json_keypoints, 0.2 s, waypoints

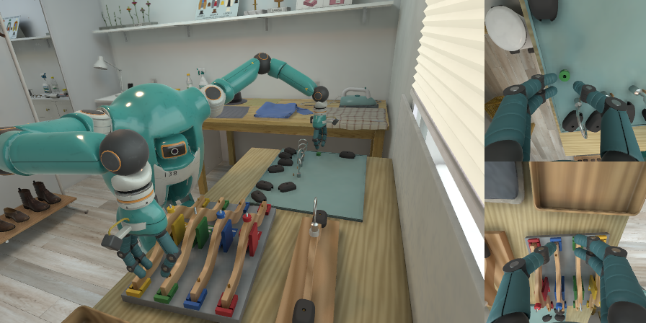R 569 -345 173, -1 1 -100, -88 -47 0, 27, tips 0 -22 146, 12 21 147, -12 22 147. L 332 636 63, 0 1 -100, 18 -98 -1, 23, tips 0 21 145, 12 -20 146, -12 -20 146. Base. Camera 1004 -513 563, -66 63 -40, 71 70 -7
{"right": {"points": [570.1, -345.7, 293.5, 590.0, -333.8, 173.5, 548.9, -355.9, 173.5], "thumb": [0.0, -22.3, 145.8], "index": [11.5, 21.3, 147.0], "middle": [-11.5, 21.7, 147.0]}, "left": {"points": [331.3, 634.7, 182.6, 335.6, 614.5, 62.4, 327.6, 657.3, 62.8], "thumb": [0.0, 20.7, 144.8], "index": [11.5, -20.0, 146.3], "middle": [-11.5, -19.7, 146.4]}, "base": [0.0, 0.0, 0.000]}

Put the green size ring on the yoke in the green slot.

{"right": {"points": [570.1, -345.3, 293.8, 590.4, -333.2, 173.8, 548.6, -355.7, 173.8], "thumb": [0.0, -22.3, 145.9], "index": [11.5, 21.5, 147.0], "middle": [-11.5, 21.8, 146.9]}, "left": {"points": [331.5, 634.5, 150.6, 337.3, 613.1, 30.4, 326.0, 658.5, 30.9], "thumb": [0.0, 22.6, 145.5], "index": [11.5, -22.1, 147.0], "middle": [-11.5, -21.8, 147.0]}, "base": [0.4, -0.4, 0.000]}
